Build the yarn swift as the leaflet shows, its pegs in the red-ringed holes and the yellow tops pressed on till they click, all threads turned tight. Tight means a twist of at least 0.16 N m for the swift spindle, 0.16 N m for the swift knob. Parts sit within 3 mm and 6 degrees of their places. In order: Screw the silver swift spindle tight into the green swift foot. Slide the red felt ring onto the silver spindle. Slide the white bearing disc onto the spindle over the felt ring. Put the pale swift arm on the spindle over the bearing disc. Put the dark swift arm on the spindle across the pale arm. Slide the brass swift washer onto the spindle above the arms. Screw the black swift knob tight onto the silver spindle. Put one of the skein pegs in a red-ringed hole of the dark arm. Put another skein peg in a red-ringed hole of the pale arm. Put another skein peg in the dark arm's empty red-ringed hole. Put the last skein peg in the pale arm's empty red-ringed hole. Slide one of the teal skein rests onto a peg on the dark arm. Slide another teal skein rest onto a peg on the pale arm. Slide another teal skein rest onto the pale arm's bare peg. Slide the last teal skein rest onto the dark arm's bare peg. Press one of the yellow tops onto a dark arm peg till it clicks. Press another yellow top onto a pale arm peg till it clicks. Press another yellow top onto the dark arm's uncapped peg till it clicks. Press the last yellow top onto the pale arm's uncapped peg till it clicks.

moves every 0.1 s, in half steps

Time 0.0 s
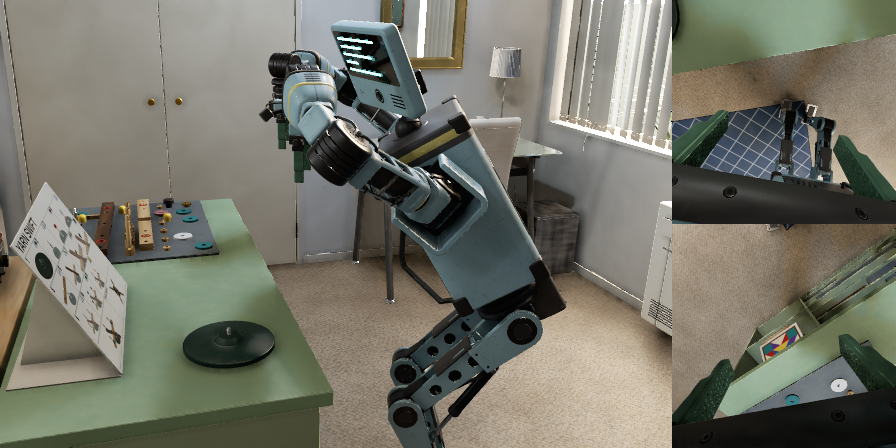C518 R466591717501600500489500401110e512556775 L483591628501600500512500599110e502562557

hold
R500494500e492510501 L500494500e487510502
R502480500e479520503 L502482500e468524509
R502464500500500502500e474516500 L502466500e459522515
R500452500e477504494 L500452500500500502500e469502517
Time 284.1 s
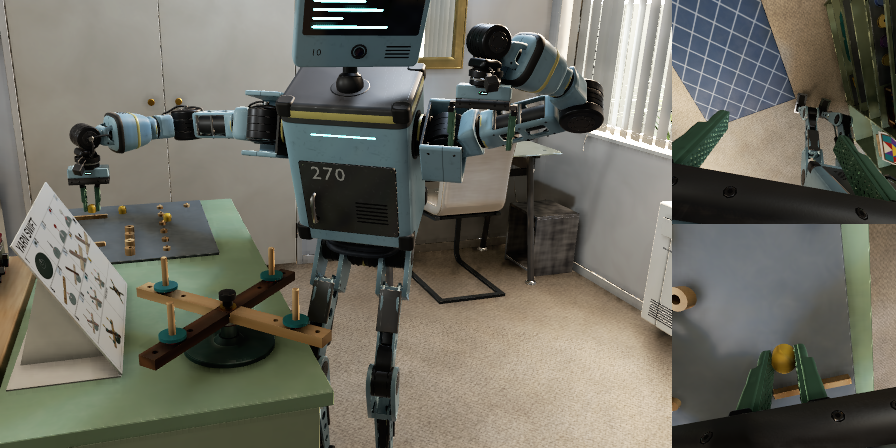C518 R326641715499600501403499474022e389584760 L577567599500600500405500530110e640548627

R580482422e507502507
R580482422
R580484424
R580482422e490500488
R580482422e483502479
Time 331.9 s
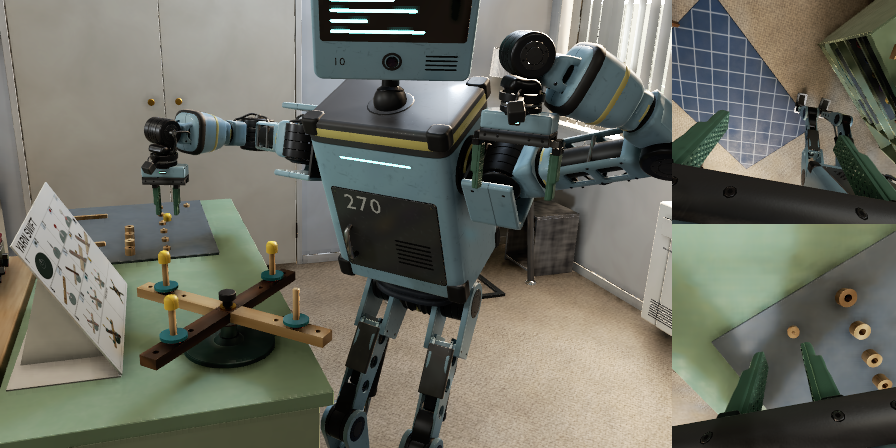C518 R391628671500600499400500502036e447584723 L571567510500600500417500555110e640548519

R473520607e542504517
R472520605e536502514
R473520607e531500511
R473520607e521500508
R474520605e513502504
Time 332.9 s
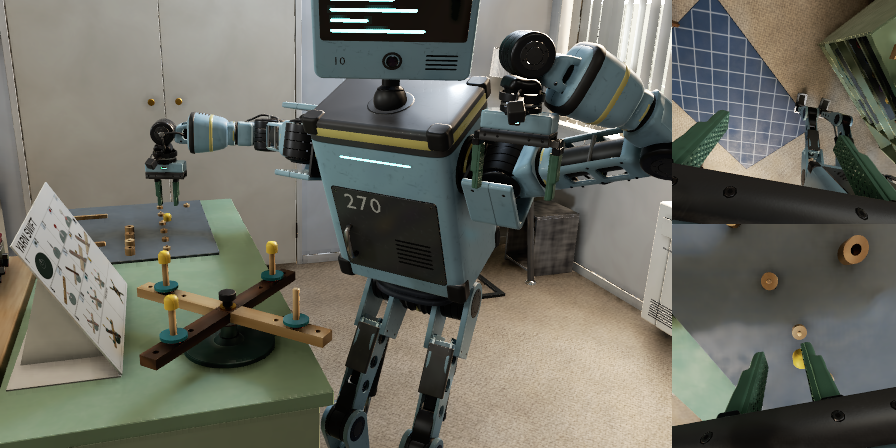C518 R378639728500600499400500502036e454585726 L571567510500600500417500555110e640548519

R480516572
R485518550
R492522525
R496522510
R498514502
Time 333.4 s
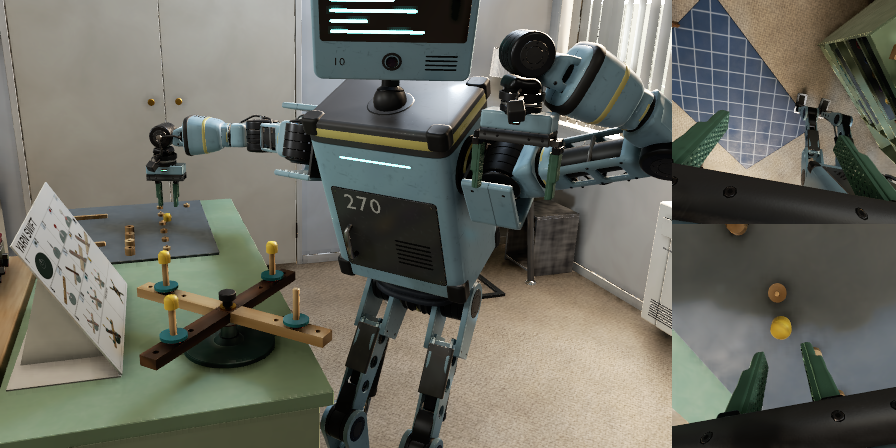C518 R375645740500600499400500502036e449585724 L571567510500600500417500555110e640548519

hold
hold
hold
R500508488
R500518476
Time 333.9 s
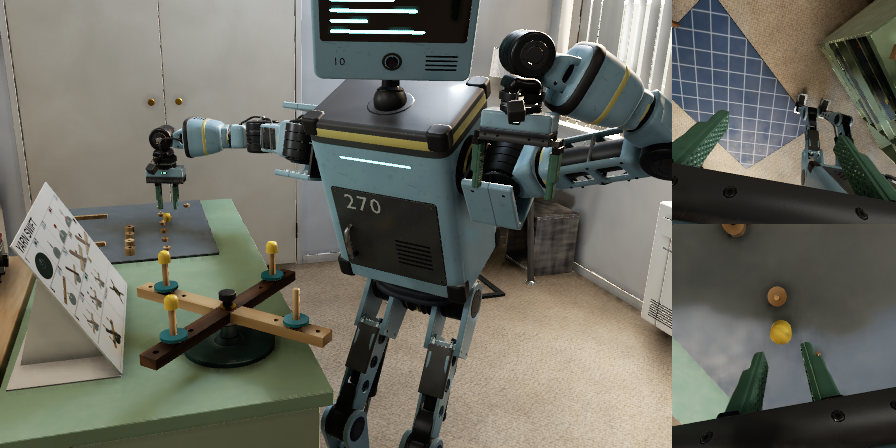C518 R374646738500600500400500502036e449586724 L571567510500600500417500555110e640548519

R498534477e505522497
R498542486
R499536492
R500522498500500500476
R500512500
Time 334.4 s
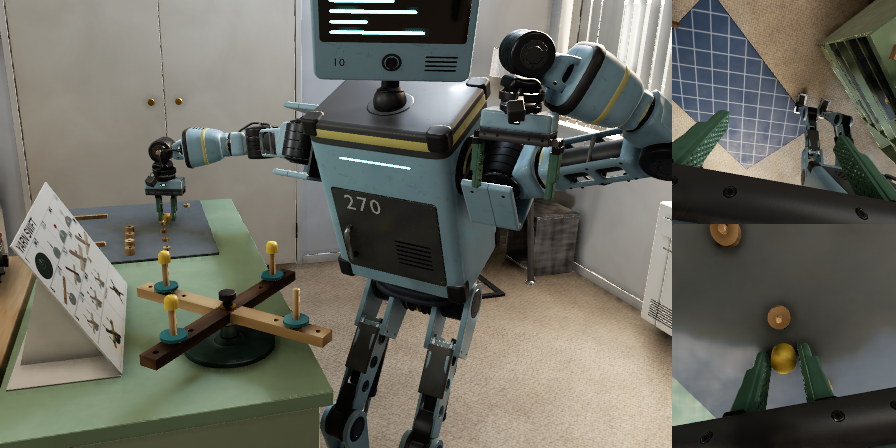C518 R374654736500600500400500502029e449590723 L571567510500600500417500555110e639548519

R500508500
hold
hold
R498490500
R498470498
R502456488
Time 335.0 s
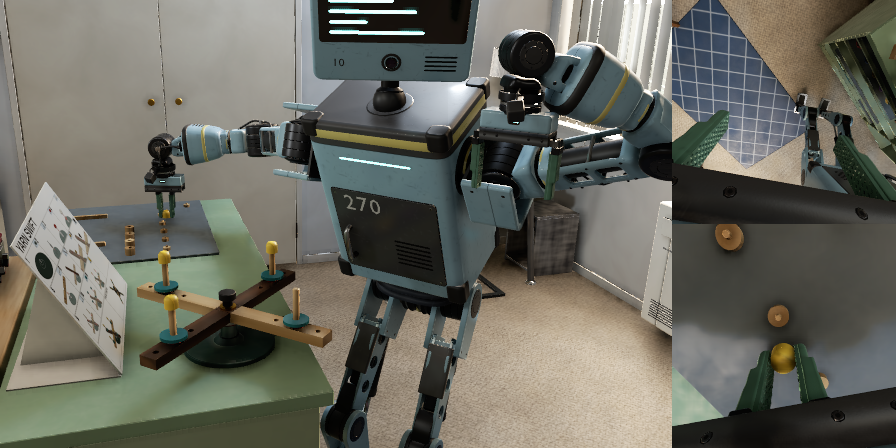C518 R374650735500600500400500502023e449588723 L571567510500600500417500555110e639548519

R508454477e511486508
R512464451e519498507
R516478428 Le502500500
R520486408500500500500
R524482397e515504505
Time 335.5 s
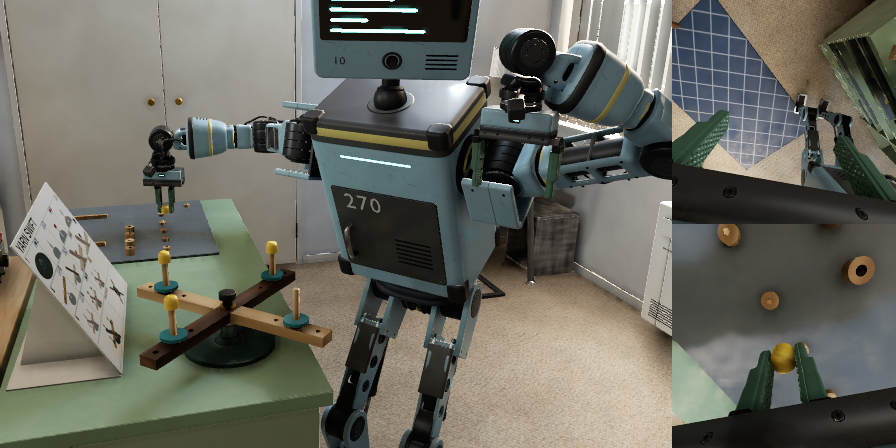C518 R377643720500600500400500502023e454586726 L571566510499600500417500556110e640548519

R528486395
R528482393
R530482396e496500499
R532484396e489504496
R530484394e479500492
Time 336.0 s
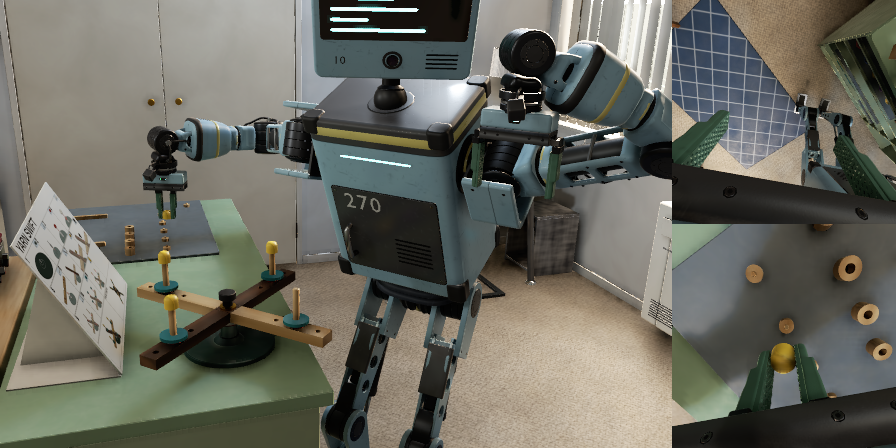C518 R385638692499600500400499502023e454587726 L571567510500600500417500556110e640548519

R534484394e473502489
R536482397e468500486
R538482397e462498483
R540484399e457496480
R540484397498500500500e448494473
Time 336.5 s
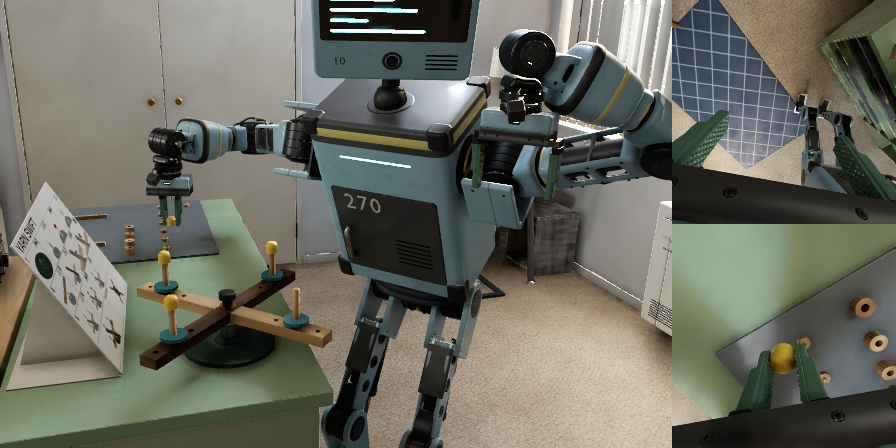C518 R395634665500600501400500502023e445586722 L571567510500600500417500555110e640548519

R540482399e444490470
R541484402e437488463
R546484400e432484456
R548482401e430480447
R547482403e427476439
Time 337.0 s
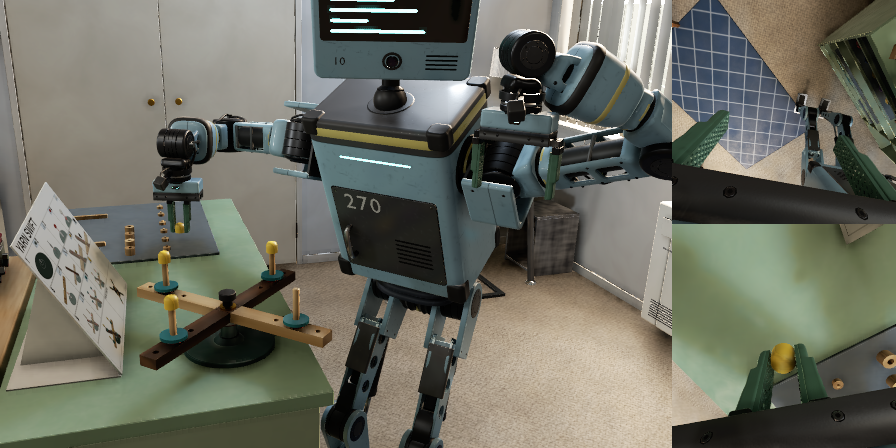C518 R408629635499600500400499502023e428582711 L571567510500600500417500555110e640548519

R547482403e427472431
R551484403
R551482405
R555484406
R555484406
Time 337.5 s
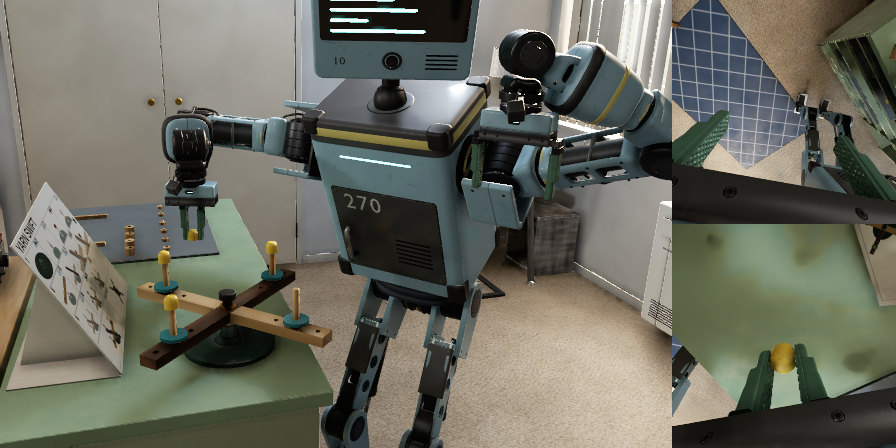C518 R420625612499600501400499502023e409573687 L571567510500600500417500555110e640548519

R557482406
R559482407e461458384
R558482409
R560482409498500500500
R562482409
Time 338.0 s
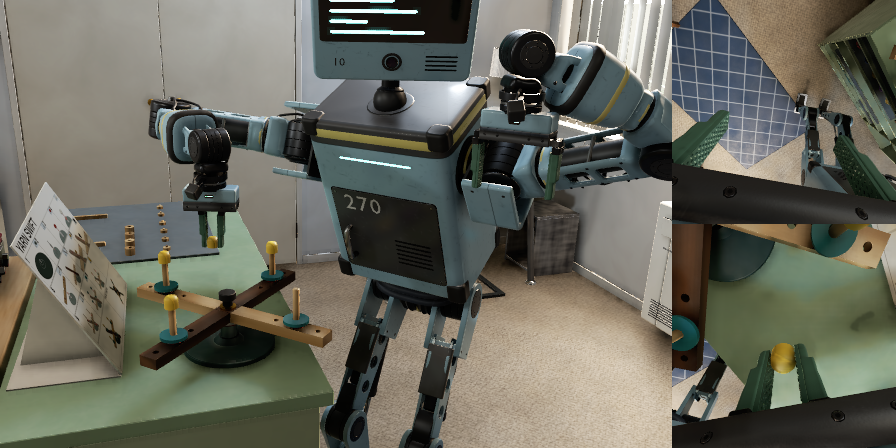C518 R435620587499600501400499502023e400563655 L571567510500600500417500555110e639548519

R564484412
R564482414e516470385
R566484414e525468389
R568482414
R569484417
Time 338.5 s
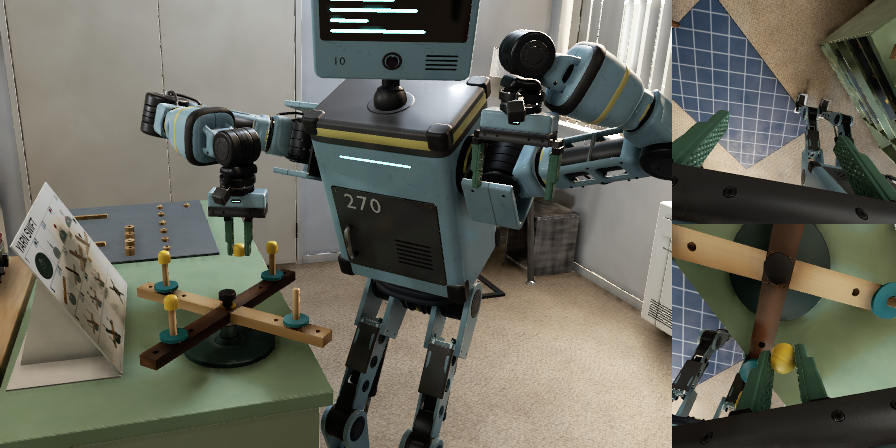C518 R454615561499600500400499502023e405555623 L571567510500600500417500555110e640548519

R569484417
R569484417
R571482419498500498500e558486412
R572482421e565482418
R567484426
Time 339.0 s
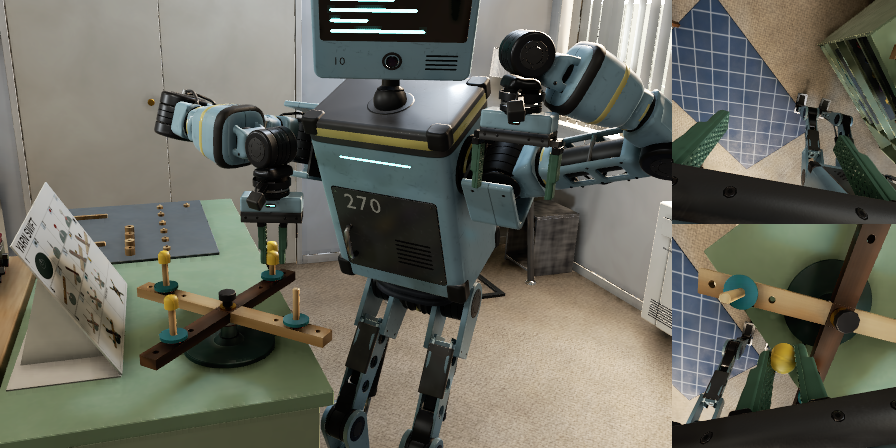C518 R473610539500600500400500502023e419552598 L571567510500600500417500555110e640548519

R562488434
R550494448
R535500463
R518512481
R505520493
